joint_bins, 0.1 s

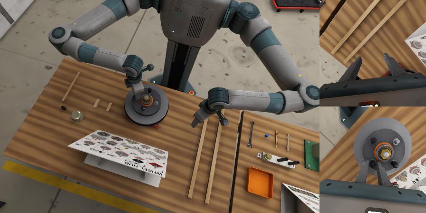R joints 79 40 -83 129 -97 95 139, 463 -158 164, 0 0 -100, 78 63 0, 28. L joints 87 45 -90 122 87 -90 131, 506 199 178, 0 0 -100, 80 -60 0, 80. Torso joints 802. Base. Camera 868 35 1044, -39 -6 -92, -28 96 6

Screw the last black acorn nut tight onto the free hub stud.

132 128 130 128 133 129 129 56 128 128 128 128 128 128 128 159 128 128 128 128
